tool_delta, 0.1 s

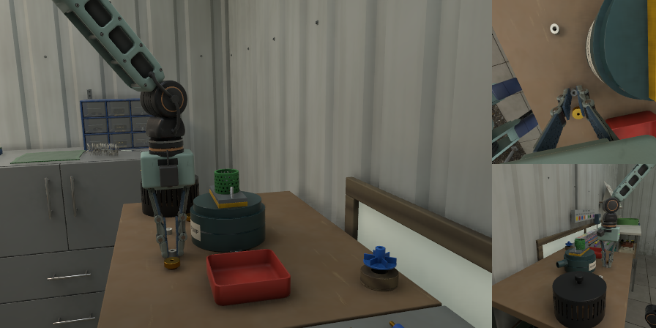R -150 302 758, 0 100 0, 97 0 23, 16. Camera 326, 0 19 98, 100 2 0

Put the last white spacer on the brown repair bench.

R500500500500500500515
